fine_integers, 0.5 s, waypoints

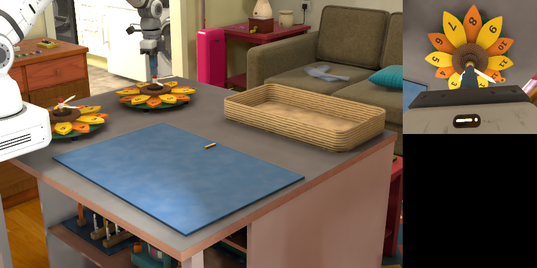R 713 93 116, 0 0 -100, 92 40 0, 0. Base. Camera -577 -1378 625, 67 65 -36, 69 -73 -2
71259,9334,11603,17219,26199,-20,0,0,0,0

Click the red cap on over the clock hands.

71247,9258,11784,17220,26201,-23,2200,-4,-1,0
